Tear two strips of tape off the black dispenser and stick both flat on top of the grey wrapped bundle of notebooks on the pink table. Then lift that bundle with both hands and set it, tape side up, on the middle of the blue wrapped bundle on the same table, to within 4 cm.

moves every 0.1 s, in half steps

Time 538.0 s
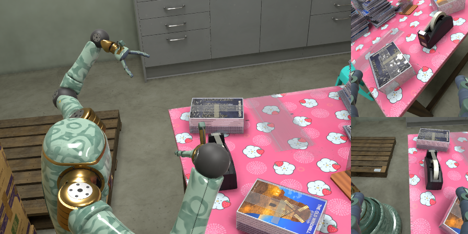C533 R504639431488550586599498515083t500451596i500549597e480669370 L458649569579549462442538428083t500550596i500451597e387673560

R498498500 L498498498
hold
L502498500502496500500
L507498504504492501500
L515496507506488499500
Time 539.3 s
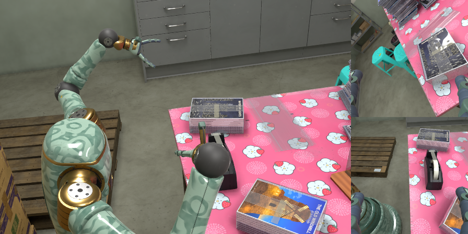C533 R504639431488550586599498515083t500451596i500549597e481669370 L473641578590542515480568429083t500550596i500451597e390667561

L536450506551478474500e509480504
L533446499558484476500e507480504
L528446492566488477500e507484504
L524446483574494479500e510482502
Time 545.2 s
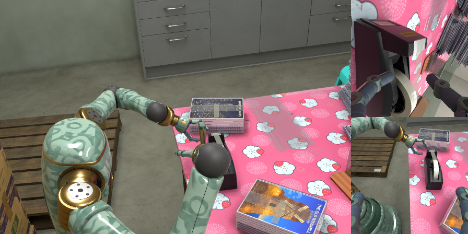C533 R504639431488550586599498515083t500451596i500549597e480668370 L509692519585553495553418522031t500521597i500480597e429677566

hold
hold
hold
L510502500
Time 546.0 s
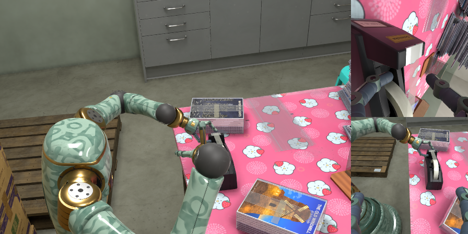C533 R504639431488550586599498515083t500451596i500549597e480669370 L517694519585553495553418522031t500521597i500479597e435682564

L521502498
L510502500
hold
L498498500
hold
Lt500494500i500505500
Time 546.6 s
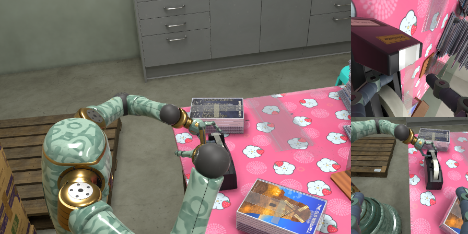C533 R504639431488550586599498515083t500450596i500549597e480668370 L520694519585553495553418522031t500521597i500479597e437683563

hold
Lt500494500i500505500
Lt500494500i500505500
Lt500494500i500505500
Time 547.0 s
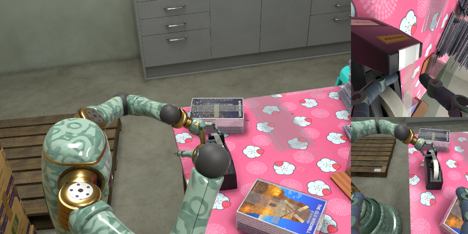C533 R504639431488550586599498515083t500451596i500549597e480669370 L520694519585553495553418522018t500514597i500485597e437683563

Lt500494500i500505500
Lt500494500i500505500
Lt500494500i500505500
Lt500494500i500505500
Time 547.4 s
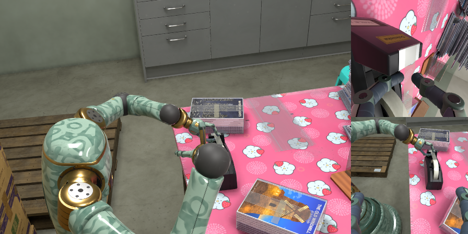C533 R504639431488550586599498515083t500451596i500549597e480669370 L520694519585553495553418522005t500506597i500490597e437683563

Lt500498500i500506500
Lt500500499i500506500
Lt500497498i500503499
Lt500492497i500507496
Lt500488495i500512493
hold
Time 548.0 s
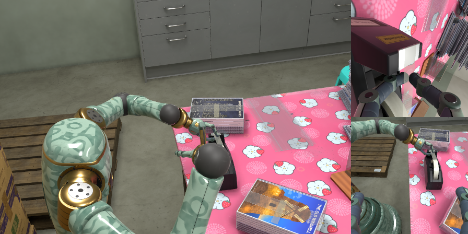C533 R504639431488550586599498515083t500450596i500549597e480669370 L520694519585553495553418522000t500504597i500494597e437683563

L498488502504500501500i500513493
L497478503508500502500t500491495
L498480502t500492496
L498490502t500494497i500515492
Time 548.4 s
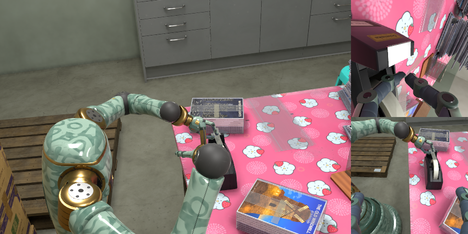C533 R504640431488550586599498515083t500450596i500549597e480669370 L520692519584554497554418519000t500501595i500492598e439683563

Lt500496498
hold
L498498502
L497494512502498500500
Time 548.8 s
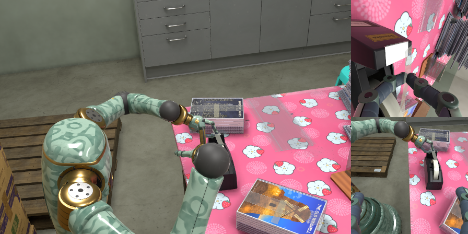C533 R504639431488550586599498515083t500450596i500549597e480668370 L520691519584554497553418519000t500501596i500494597e439682563

L497490524506494501500
L494490540508490502500
L491492553507486504500
L487496561507482504500
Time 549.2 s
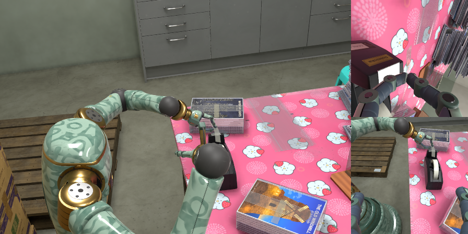C533 R504639431488550586599498515083t500450596i500549597e480669370 L519689528583555506553418519000t500502596i500495597e435679564

L482500564509480506500
L475506558510476508500
L473514547512474509500
L478528528511476506500
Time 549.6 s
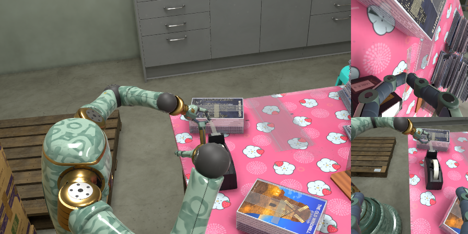C533 R504639431488550586599498515083t500451596i500549597e480669370 L514691540577558524554419522000t500502596i500495597e430676566

L483542511507480506500
L489548502503484505500
L492550498500490502500
L492548500498494500500e501512496
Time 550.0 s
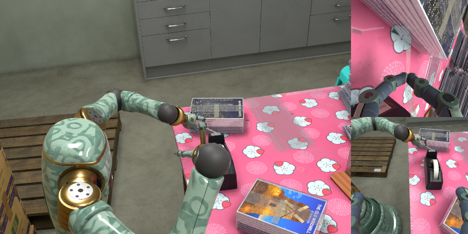C533 R504639431488550586599498515083t500450596i500549597e480669370 L512701542572560535554420526000t500502596i500495597e431680565

L491540504e496504499
L489530512
L488522520
L489514520
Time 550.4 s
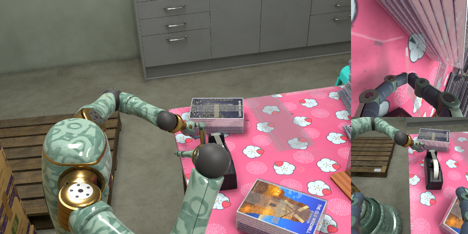C533 R504639431488550586599498515083t500451596i500549597e480669370 L510708544572560536553420527000t500502596i500495596e428679566

L493508515
L494504507
hold
hold
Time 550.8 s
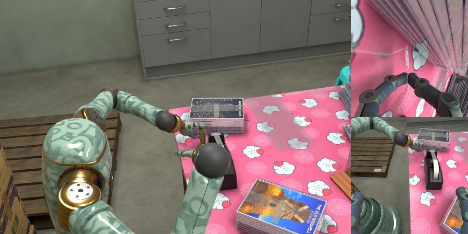C533 R504639431488550586599498515083t500450596i500549597e480669370 L509710546572560536553420527000t500502596i500495596e426678566

hold
L498476500506504501500
L498452500512508503500
L498432500516514503500
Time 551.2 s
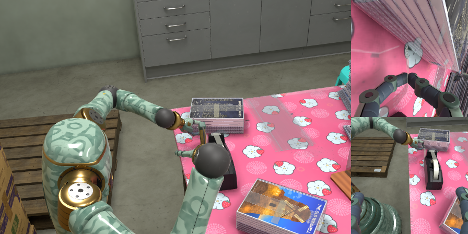C533 R504639431488550586599498515083t500450596i500549597e480669370 L509705546572559536555420522000t500502596i500495596e426677567

L498420500520518502500
L500422502524520503500
L503434505526522504500
L512450519528522504500
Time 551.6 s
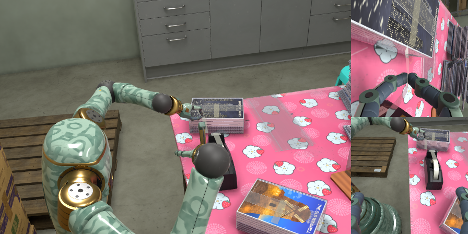C533 R504639431488550586599498515083t500450596i500549597e480669370 L510691547575556535558419503000t500502596i500495596e425672567

L522462531528522504500
L527474536526522504500
L528486539526522504500
L530496539528524504500
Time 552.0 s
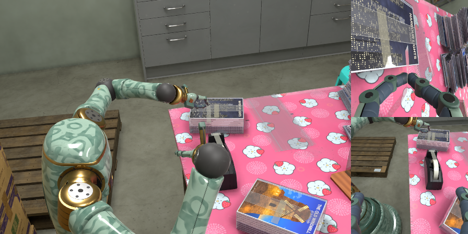C533 R504639431488550586599498515083t500450596i500549597e480669370 L516684555580551532559424474000t500502596i500495596e425670568

L531502537528524502500
L531504535528522502500
L531506535528522504500
L528508533528524504500
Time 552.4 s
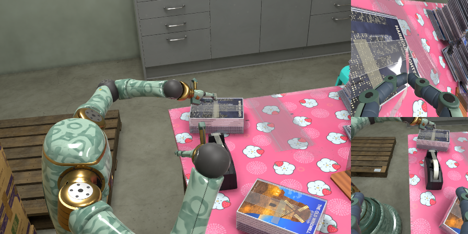C533 R504639431488550586599498515083t500451596i500549597e480669370 L523685563584546528554433448000t500502596i500495596e426672567

L523508527528524504500
L516508520528522504500
L511508517528522504500t500493497
L507510514528524504500
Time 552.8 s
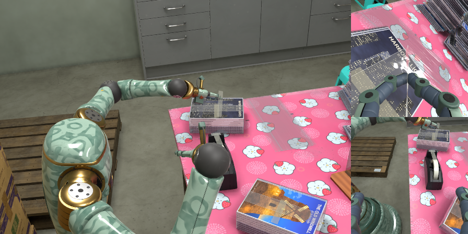C533 R504639431488550586599498515083t500450596i500549597e480669370 L528687568587544522545448427000t500502596i500495596e427673567

L508512512527524506500
L506512510527522506500
L505512507528522504500
L503514507528524504500
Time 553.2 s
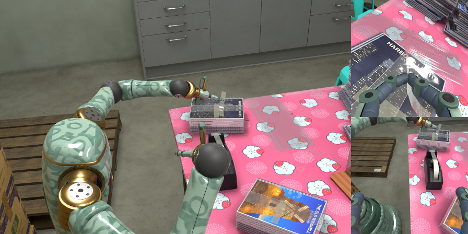C533 R504639431488550586599498515083t500450596i500549597e480669370 L529689570589543517534464413000t500502596i500495596e428673567

L502514509526524504500
L500512508528522504500
L501510506528522502500
L499510506528524502500
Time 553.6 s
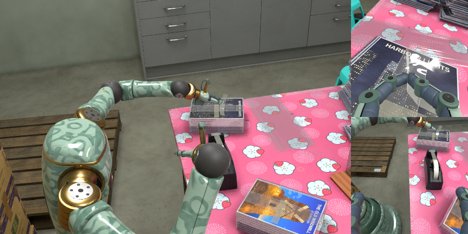C533 R504639431488550586599498515083t500451596i500549597e480669370 L530693572590543509516487402000t500502596i500495596e428673567

L499510506528524504500
L498510508528522504500
L499508506528522504500
L499508504523520505500
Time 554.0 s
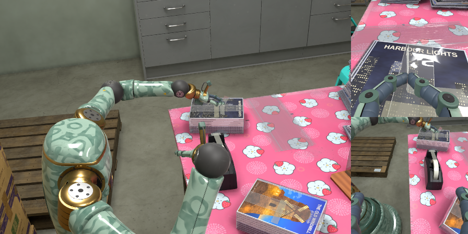C533 R504639431488550586599498515083t500450596i500549597e480669370 L530695573590544502499507400000t500502596i500495596e428673567

L500506502516514503500
L498502500508508502500
hold
hold
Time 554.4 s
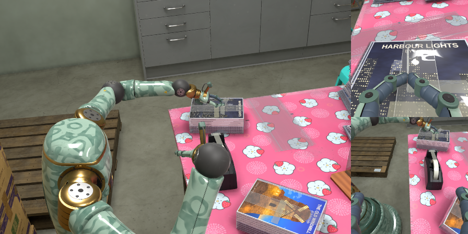C533 R504639431488550586599498515083t500450596i500549597e480669370 L530697574589546499492514401000t500502596i500495596e429673567

L496498499502506500500t500495497i500509495
L496498499502510500500t500498499i500503498
L498500500500512500500t500501500i500499500
L498504500500510500500t500504500i500497500
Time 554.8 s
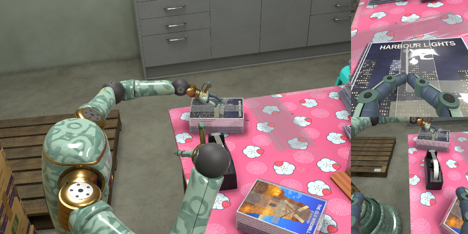C533 R504639431488550586599498515083t500451596i500549597e480669370 L530697574589546494486515402000t500502596i500494596e429673567

L498506500t500506500i500495500e506498499
L498506500t500508500i500493500
L498506500i500493500
L498506498i500495500
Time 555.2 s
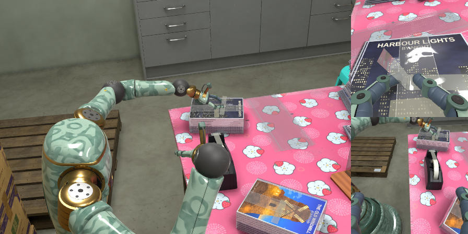C533 R504639431488550586599498515083t500450596i500549597e480669370 L530698574589546493484515402009t500508595i500489596e430673567

Lt500504501i500495501
L496504499t500505502
L496504499500502500500t500500501i500502500
Lt500496499i500509497
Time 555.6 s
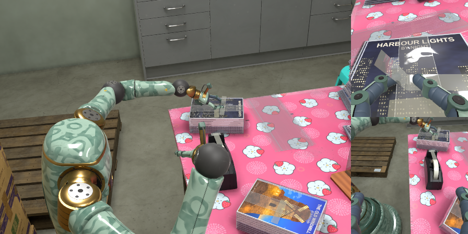C533 R504639431488550586599498515083t500450596i500549597e480669370 L530698574589545492484515402010t500508595i500487596e429673567

L498504500t500492496i500515494
Lt500494498i500512496
Lt500499500i500506498
L496504499t500510503i500494503
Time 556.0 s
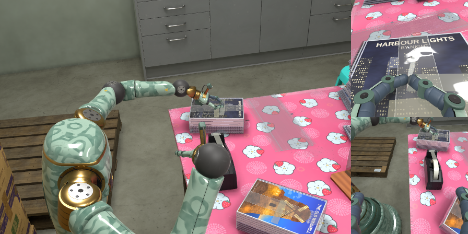C533 R504639431488550586599498515083t500451596i500549597e481669370 L530698574589545492483515403000t500503593i500494594e430673567

Lt500511503i500492503
Lt500512504i500491504
Lt500511504i500492503
L498498500500500500500t500512503
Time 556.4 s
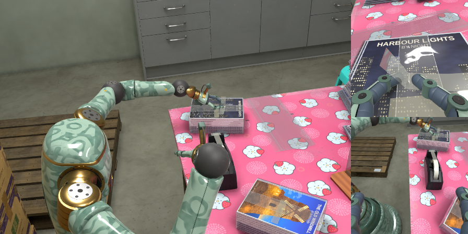C533 R504639431488550586599498515083t500451596i500549597e481669370 L530698574589545492483515403007t500508595i500490597e429673567

Lt500512504i500494502
Lt500512503
Lt500511503
hold
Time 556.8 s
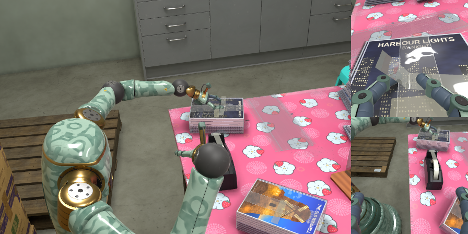C533 R504639431488550586599498515083t500450596i500549597e481669370 L530698574589545492484515402013t500512596i500488598e429673567

Li500495500
Li500501499
Lt500506501i500489498
Li500476499
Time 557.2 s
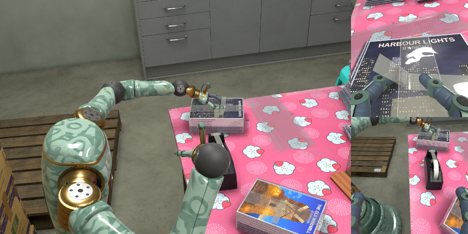C533 R504639431488550586599498515083t500451596i500549597e481669370 L530698574589545492484515402020t500514597i500484598e429673567

Li500475500
Li500477498
Li500481496
Li500484496
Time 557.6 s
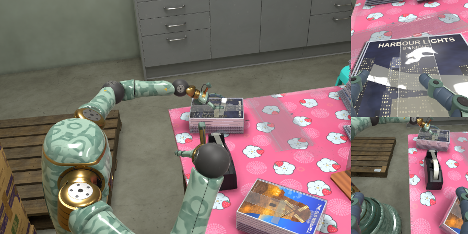C533 R504639431488550586599498515083t500450596i500549597e481669370 L530698574589545492484515402046t500514596i500458597e429673567

Li500487496
Li500489495
hold
hold
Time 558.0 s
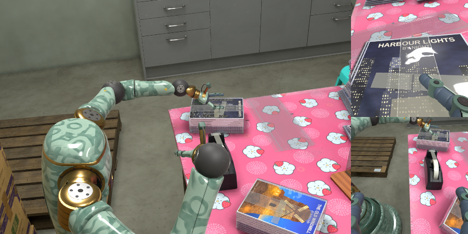C533 R504639431488550586599498515083t500450596i500549597e481669370 L530698574589545492484515402064t500515596i500440591e429673567

L498488498t500507500i500520505
L500474498498496502500i500523506
L502474498489488506500i500520504
L502482500480480508500t500504500i500514501
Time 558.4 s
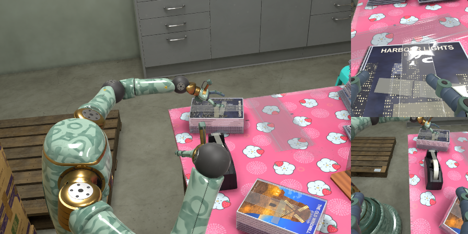C533 R504639431488550586599498515083t500451596i500549597e481669370 L530695574589546493486513402053t500521596i500457596e430672567

L504488501476476509500i500513500
L506492501476476509500t500502500i500512500
L504494501476476509500t500498500i500512500
L503496503475476511500t500495499i500504500
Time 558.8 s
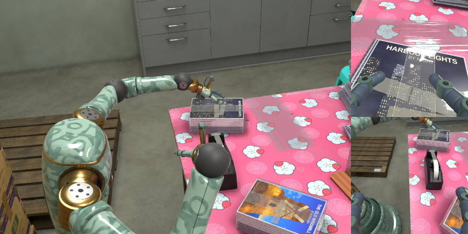C533 R504639431488550586599498515083t500450596i500549597e480669370 L532693575586551499503494400041t500524597i500472597e432671567

L504496501475476511500t500487497i500514498
L504496501476476509500t500497499i500505499
L503498503476476509500t500503501i500501500
L505498503476476509500i500497501
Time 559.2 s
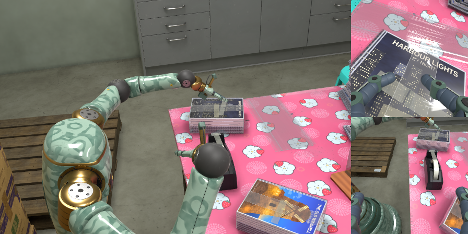C533 R504639431488550586599498515083t500450596i500549597e480669370 L533693576581558504522477405024t500516595i500482596e435671566

L505498505476476509500
L503500505476476509500
L503502505476476509500
L505502505476476509500
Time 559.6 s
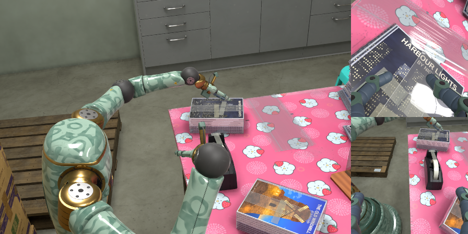C533 R504639431488550586599498515083t500450596i500549597e480669370 L534693577575566507543461419031t500521597i500479597e439671565

L503502505477476511500
L503502503477476511500
L502506502476476509500
L502508500476476509500
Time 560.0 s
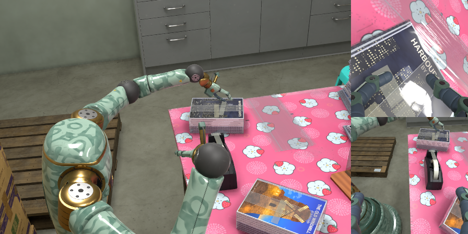C533 R504639431488550586599498515083t500450596i500549597e480669370 L535695578568573508560451436031t500521597i500479597e444671563

L500506498476478509500
L498502491476478509500
L496502481475476511500
L494502472475476511500i500497501
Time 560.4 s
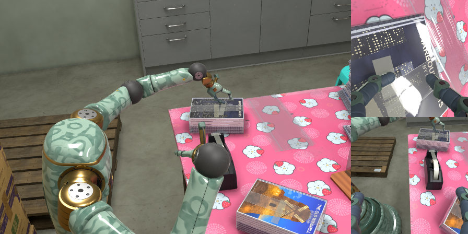C533 R504639431488550586599498515083t500451596i500549597e480669370 L535696577562578505571446455029t500521597i500482596e447671562

L490500461477476509500i500496501
L488500452477476509500i500494501
L487500448480480508500
L487496446482486506500i500493502
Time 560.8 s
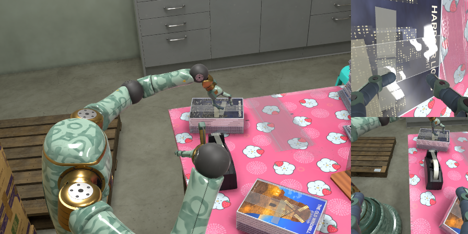C533 R504639431488550586599498515083t500450596i500549597e480669370 L533696567555584501582447480028t500521597i500482596e447671562

L488478452489492504500i500493502
L487458458496496499500i500493501
L476448448494494490500i500499500
L465450433490490481500i500502499
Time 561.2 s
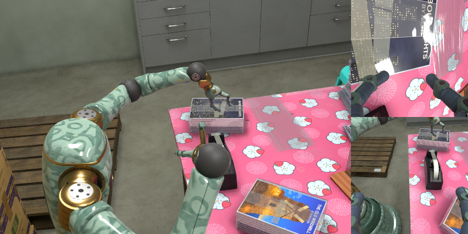C533 R504639431488550586599498515083t500451596i500549597e480669370 L531690558554584499583446487035t500521597i500475598e445669563

L457460425485488476500i500503499
L453474422483488474500e454490515
L452490420481486473500
L451508416481486473500i500501500
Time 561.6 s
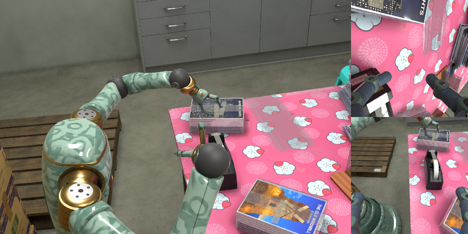C533 R504639431488550586599498515083t500450596i500549597e481669370 L521683540571571496571430504032t500521597i500478597e434668566

L453532416483486474500
L456544421485486476500
L461538432486490481500
L470528451487494483500
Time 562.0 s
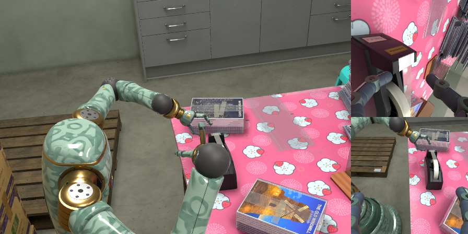C533 R504639431488550586599498515083t500450596i500549597e481669370 L512690523582557496557420518032t500521597i500479597e429670567

L483514474494496490500
L494504490498498498500
hold
hold
